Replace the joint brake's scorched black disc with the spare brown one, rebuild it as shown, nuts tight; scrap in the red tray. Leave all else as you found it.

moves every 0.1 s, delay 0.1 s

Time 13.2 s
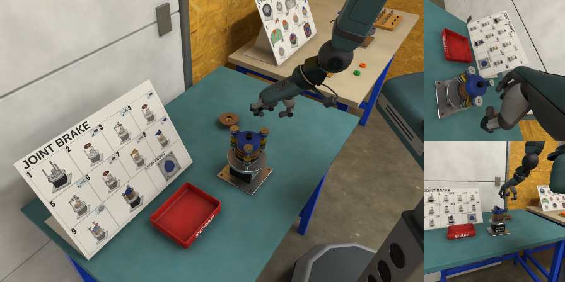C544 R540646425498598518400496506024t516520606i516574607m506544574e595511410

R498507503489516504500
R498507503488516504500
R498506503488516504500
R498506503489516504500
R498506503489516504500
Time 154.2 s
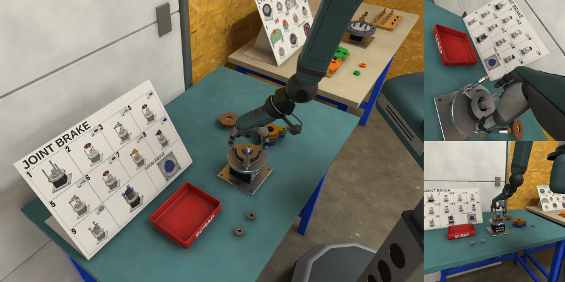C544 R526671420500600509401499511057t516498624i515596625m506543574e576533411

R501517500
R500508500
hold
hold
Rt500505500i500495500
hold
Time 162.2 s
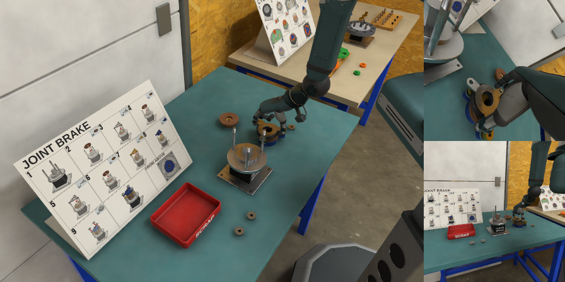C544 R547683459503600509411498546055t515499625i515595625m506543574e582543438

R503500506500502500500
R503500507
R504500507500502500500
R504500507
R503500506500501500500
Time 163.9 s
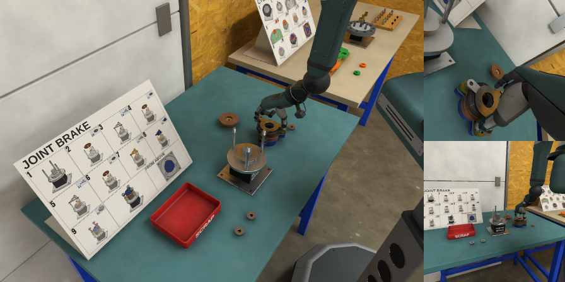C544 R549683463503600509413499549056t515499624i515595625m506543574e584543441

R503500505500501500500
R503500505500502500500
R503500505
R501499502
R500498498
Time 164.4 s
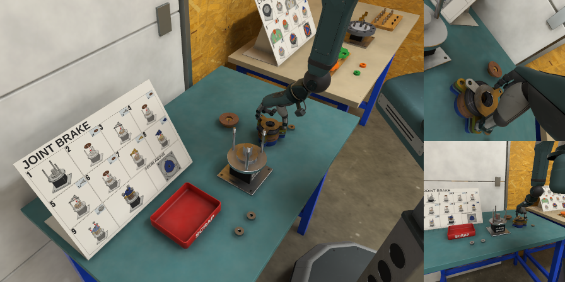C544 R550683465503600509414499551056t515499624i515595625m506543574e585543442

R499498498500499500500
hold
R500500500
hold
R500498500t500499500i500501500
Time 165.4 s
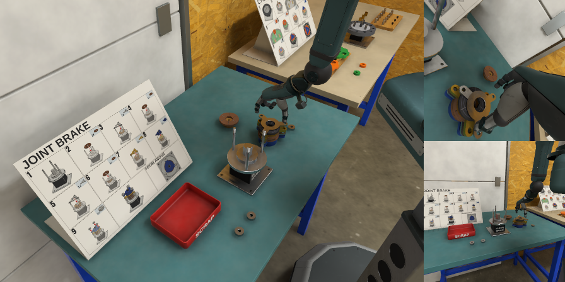C544 R547674466503599511412498547057t515498624i515596625m506543574e587536439

R469495513507488497500
R465499515509487497500
R463500516509487497500
R462499516510487497500
R462500516510487498500
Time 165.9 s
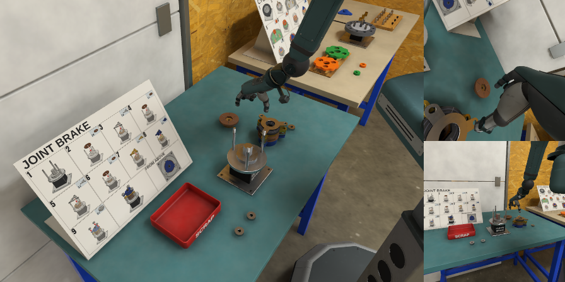C544 R530673474505596527403498526057t515498624i515596625m506543574e584540438

R464502515509488498500
R468506513508489498500
R477516509506492499500
R486525505504495500500
R494527502502498500500
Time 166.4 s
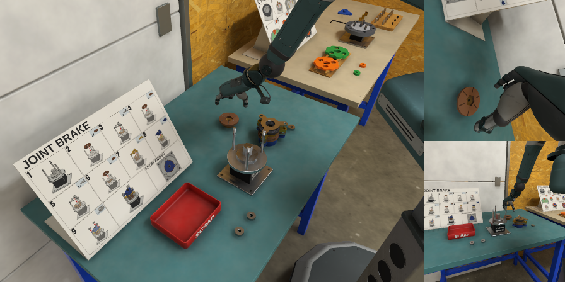C544 R515679481503592539400499510057t515498624i515596625m506543574e579552438

R498522500
R500512499
hold
hold
hold
R500510500501499500500
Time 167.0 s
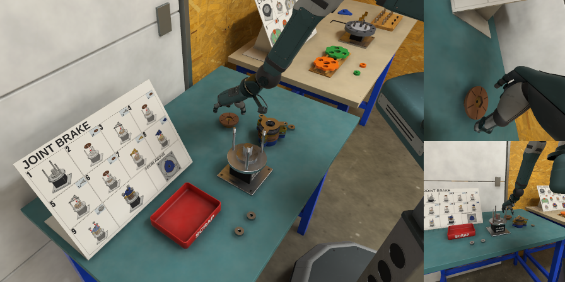C544 R515685481503592540400499509057t515498624i515596625m506543574e577557439

R499519500
R500522500
R500517500
R501510500
hold
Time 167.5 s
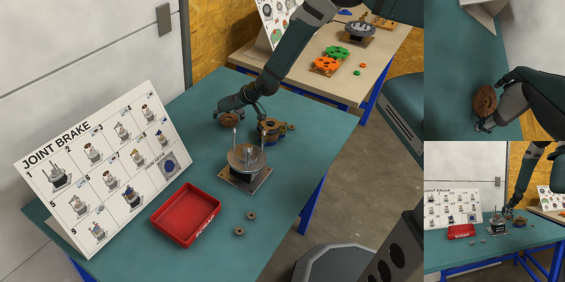C544 R515693481502591540400499508057t515498624i515596625m506543574e576565440

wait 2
Rt500505500i500495500
hold
R500500500t500504500i500496500
Rt500504500i500496500
Rt500504500i500495500
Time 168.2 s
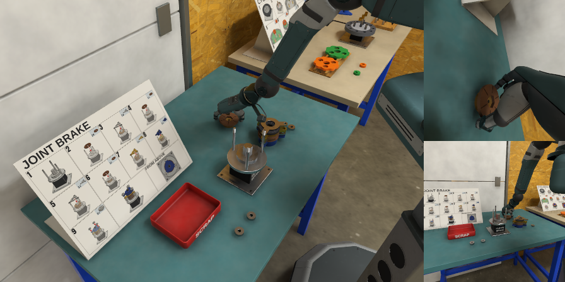C544 R515693481502591540400499508049t515503625i515590625m506543574e576565440

Rt500504500
Rt500501500i500499500
Rt500505500i500495500m500500499
Rt500509500i500491500m500500497
Rt500511500i501489500
Rt500512500i501488500m500500497
Rm500500497
Rm500500497
Rm500500497
hold
R500500500498502500500t501512500m500500497
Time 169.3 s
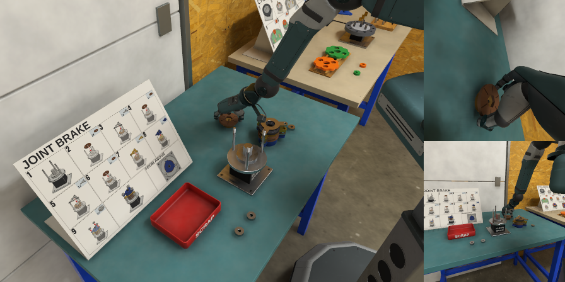C544 R515693481502591540400499508045t515505624i515587625m506544568e576565440

R500500501495506501500
R500500502492509501500m500500497
R500500502491510501500
R499500502491511502500
R500500502491511502500m500501499
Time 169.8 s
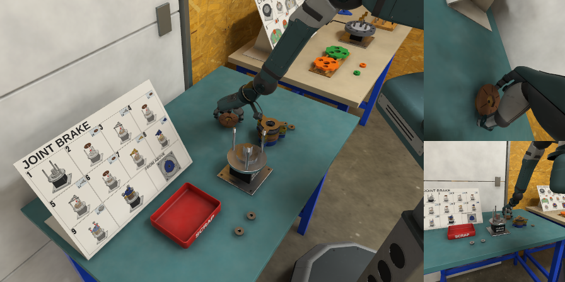C544 R514693481505596528403498523045t515505624i515587625m506544564e577565441

R500500502492510502500
R501500502493510502500
R501500502493510503500
R500500502493511503500
R500500501494508503500
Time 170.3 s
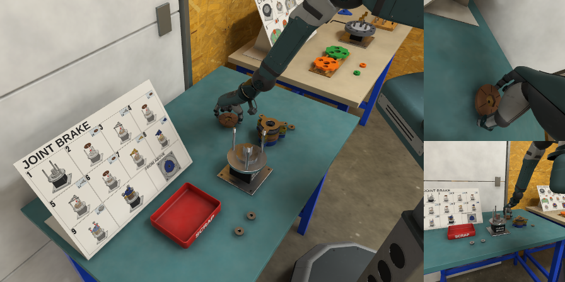C544 R515693482504599513409499541045t515505624i515587625m506544563e577565442

R500500500497504501500
hold
R500501500500500500500
hold
Rt501506500i500494500
Rt499500500i500500501
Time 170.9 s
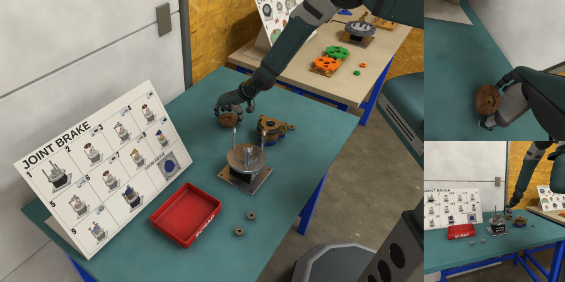C544 R515694482504599510410499544047t515504624i515589626m506544563e577565442

Rt500498500i500502500
R500500500t500496500i500504500
hold
Ri500503500m500500501
Rm500499505
Rm500500506
Rm500500506
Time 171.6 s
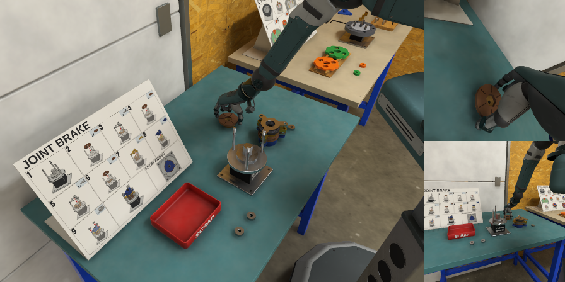C544 R514694482504599510410499544052t515501624i515593626m506544568e577565442

Rm500500506
hold
Rm500500503
hold
R500499500500501500500
R499498500499502501500
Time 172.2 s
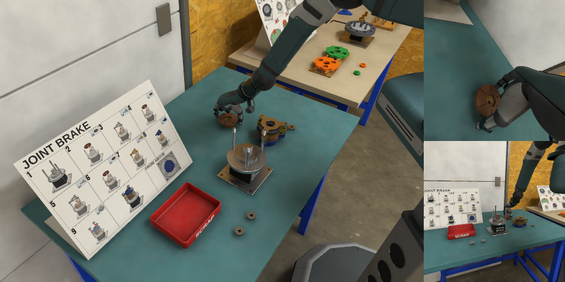C544 R514693482504599510410499544052t515501624i515593626m506544574e577565442

R499498500499502501500
hold
hold
Rt500505500i500496500
hold
Rt500505500i500496500
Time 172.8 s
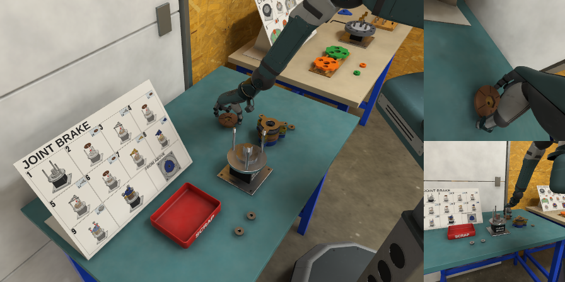C544 R514693482503600509411498546048t515504624i515590626m506544574e577565442

Rt500501500i500496500
Rt500507500i500494500m500500499
Rt501515500i501487500m500500497
Rt501522499i501481499
Ri501480499m500500497
Rt501521498i502478498m500500497
Rm500500497
Ri502479499m500500497
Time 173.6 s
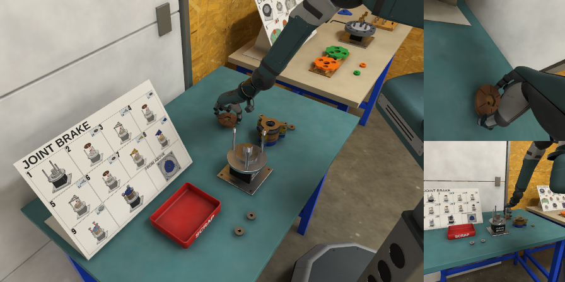C544 R514693482503600509411498546044t515507624i515588625m506544569e577565442

R500498499
R500491499m500500497
R500483500
R500472500m500500497
R501463499
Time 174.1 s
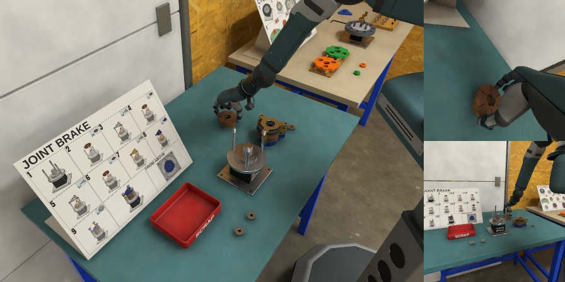C544 R514688482503600509411498546044t515507624i516588625m506544565e578559441

R502454493499499500500
R503451484499498499500m500501499
R505453473500496499500
R507458465500495500500
R508461460500495500500
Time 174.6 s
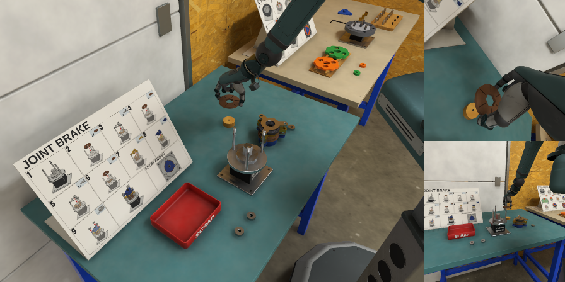C544 R516665474502600510409498542044t515507624i516588625m506545563e583537434

R509463458499494499500
R509468453499493499500
R509476450500492499500
R510486446500491500500
R510494444499490500500
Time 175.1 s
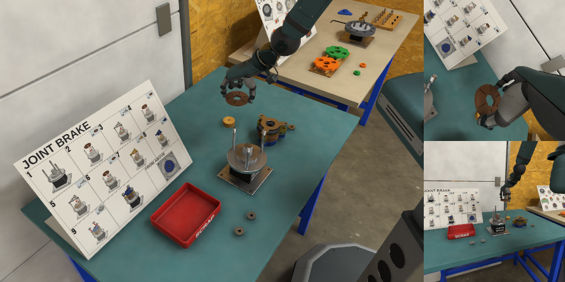C544 R520649451501599510405498531044t515507624i516588625m506545563e589520420

R510499445499490499500
R509500449499491499500
R508501456499492500500
R506503465500493500500
R504507475500495500500
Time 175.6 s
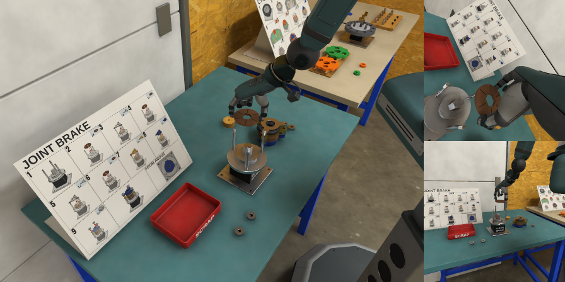C544 R525649426500600510401498516044t515507624i516588625m506545563e589516410

R502512483499497500500
R501517491
R501521496
R500524499
R500524500
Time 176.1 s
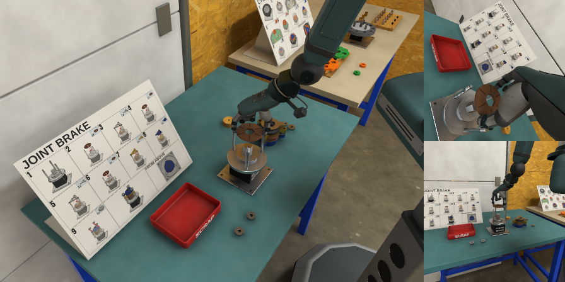C544 R526657421500600509401498512044t515507624i516588625m506545563e583523409

R500521500
R500516500
R500509500
hold
Rt503520498
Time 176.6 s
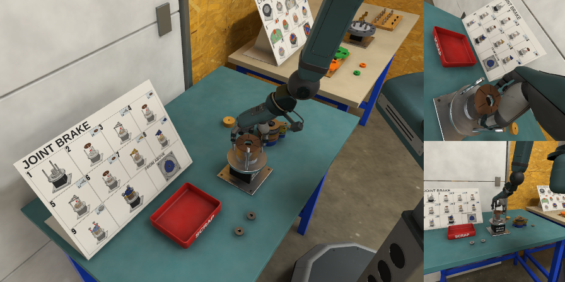C544 R526665421500600509401498512044t515507624i516588625m506545563e579528410

hold
hold
R501500500
R502500500t500520499
R502501500
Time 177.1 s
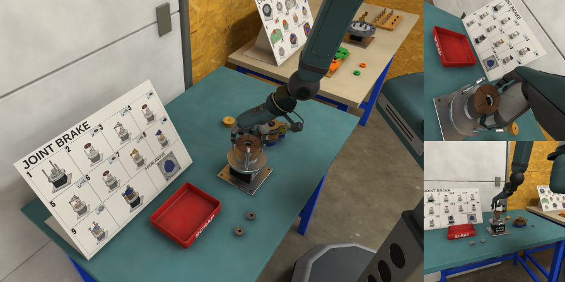C544 R526665420499600509401498512044t517507624i516588625m506545563e579528411

hold
R500501500
R500501500
R501502500
R501503500
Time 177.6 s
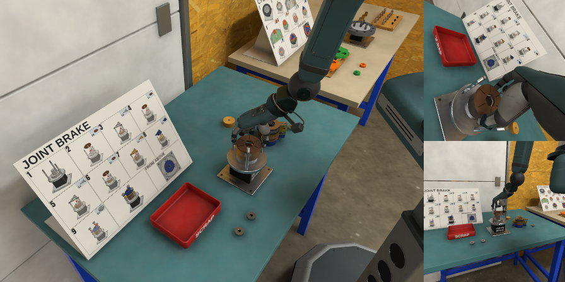C544 R526666420499600509401498512044t516507625i516588625m506545563e579529411

R500504500
R500504500
hold
hold
R500502501
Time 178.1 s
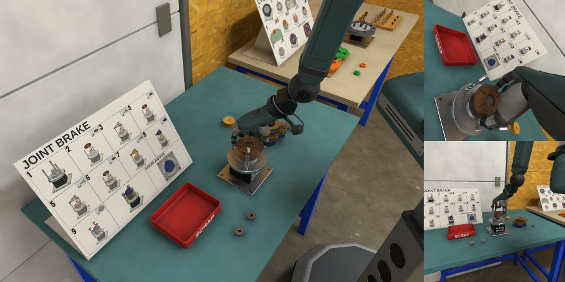C544 R526667421499600509401498512045t516507625i516587625m506545563e578530411

hold
R499502501
R499502500
R500502499500499499500
R501501498
R502500498
R503500499
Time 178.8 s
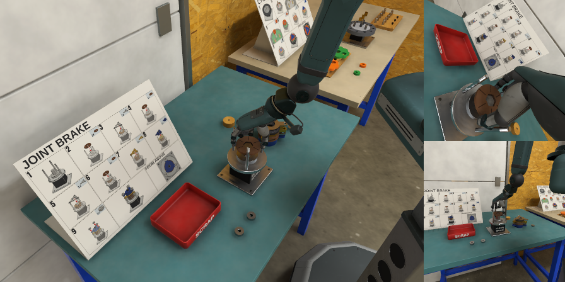C544 R526668420500600509401498511044t515507625i515588625m506545563e578530411

R503501500
R503501500
R503501501500501500500
R502501501
R501501501
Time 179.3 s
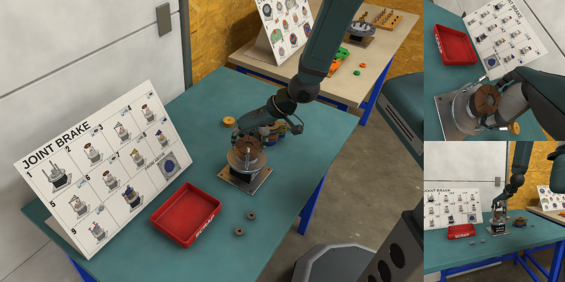C544 R526667421499600509401498512044t515508625i515589625m506545563e578530411

R500501500
hold
R501501499
R501500499
hold
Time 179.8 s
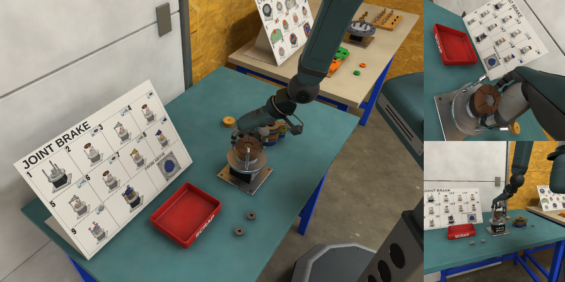C544 R526668421499600509401498512044t515508625i515589625m506545563e578530411

hold
R501507499
R501514499
R501518499
R501515499
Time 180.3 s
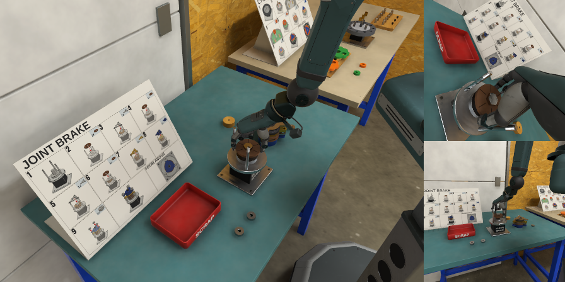C544 R526672421499600509401498512044t515508625i515588625m506545563e575534411

R502509499
hold
hold
hold
R501499500500500500500
hold
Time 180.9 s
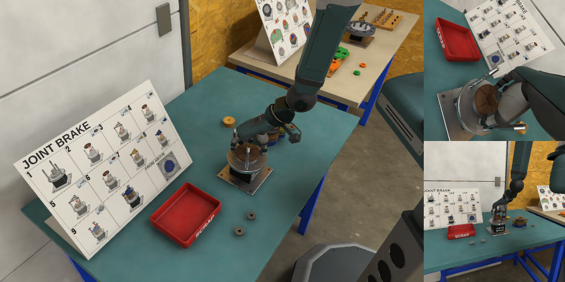C544 R526674421499600509401498512044t515508625i515589625m506545563e574536412

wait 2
R501500499t501512500i500487500
R501501499t500502500i500498500
Rt500498500i500502500
Rt500496500i500503500
Rt500493500i500505500m500500502
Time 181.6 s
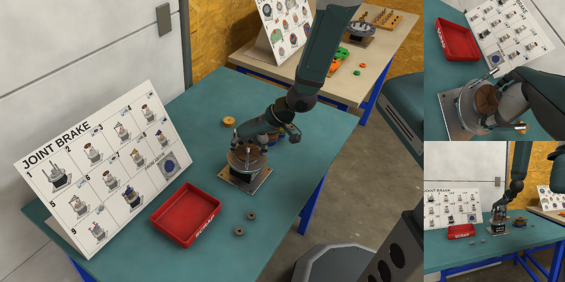C544 R527675421499600509401498512047t515506625i515592625m506545563e574536412

Rt500493500m500499505
Ri500502500m500498507
Rm500499507
Ri500499500m500500506
hold
